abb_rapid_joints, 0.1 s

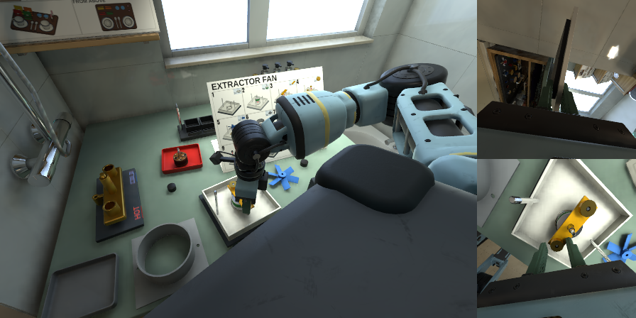R joints 101 64 -109 126 -100 75 -158, 346 -288 70, 0 0 -100, 66 -75 0, 36. L joints 45 86 -124 109 -115 -79 -110, 211 388 24, 87 -50 0, 0 1 100, 16. Torso joints 506. Base. Head -39 43. Camera 93 -52 556, 57 -46 -69, -63 -78 0
T_ROB_R: MoveAbsJ [101.4,63.8,-109.1,125.8,-100.4,75.1,-157.8], vmax, fine, tool0;
T_ROB_R: g_MoveTo 36.3;
T_ROB_L: MoveAbsJ [45.2,85.7,-124.1,109.3,-115.2,-79.0,-109.7], vmax, fine, tool0;
T_ROB_L: g_MoveTo 15.6;
Set_torso [506.3];
Set_base [0.0,0.0,0.0];
Set_head [-38.9,43.4];

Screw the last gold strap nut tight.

T_ROB_R: MoveAbsJ [101.4,63.9,-109.1,125.6,-100.3,75.1,-158.0], vmax, fine, tool0;
T_ROB_R: g_MoveTo 0.3;
T_ROB_L: MoveAbsJ [45.2,85.6,-124.1,109.1,-115.2,-79.4,-109.8], vmax, fine, tool0;
T_ROB_L: g_MoveTo 0.0;
Set_base [-0.1,0.1,0.0];
